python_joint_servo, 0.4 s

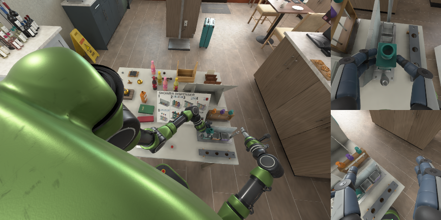R joints 5 -6 114 43 -64 70, 596 -204 307, 76 -11 -64, -14 -99 0, 126, tips 0 -75 146, 12 74 147, -12 74 147. L joints -6 11 69 56 -90 20, 555 13 135, 43 -55 -72, -80 -60 -1, 38, tips 0 29 144, 12 -26 146, -12 -26 146. Torso joints 818. Base. Camera 86 44 1008, 39 33 -86, 65 -76 0
right.servo_j([0.087, -0.107, 1.989, 0.750, -1.112, 1.229])
right.gripper.move(0.126)
right.move_thumb(0.000, -0.075, 0.146)
right.move_index(0.012, 0.074, 0.147)
right.move_middle(-0.012, 0.074, 0.147)
left.servo_j([-0.096, 0.186, 1.196, 0.970, -1.570, 0.349])
left.gripper.move(0.038)
left.move_thumb(0.000, 0.029, 0.144)
left.move_index(0.012, -0.026, 0.146)
left.move_middle(-0.012, -0.026, 0.146)
torso.move(0.818)
base.move(0.000, 0.000, 0.000)

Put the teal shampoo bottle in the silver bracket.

right.servo_j([0.087, -0.109, 1.990, 0.751, -1.111, 1.228])
left.servo_j([-0.085, 0.166, 1.245, 0.967, -1.597, 0.366])
left.gripper.move(0.040)
left.move_index(0.012, -0.028, 0.146)
left.move_middle(-0.012, -0.028, 0.146)
